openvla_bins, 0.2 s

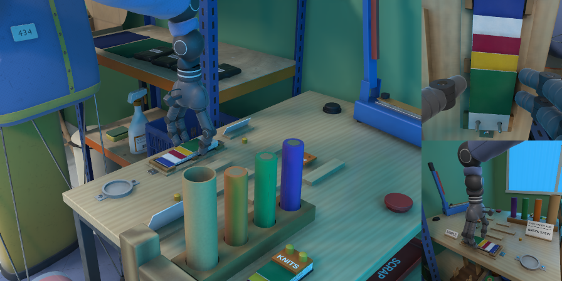R -50 5 1276, 1 89 45, -70 -32 64, 61, tips 0 -42 176, 15 42 178, -15 41 178. Camera 603, -2 -90 -44

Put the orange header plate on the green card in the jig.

137 116 120 128 128 128 104 128 128 128 128 128 128 128 129 128
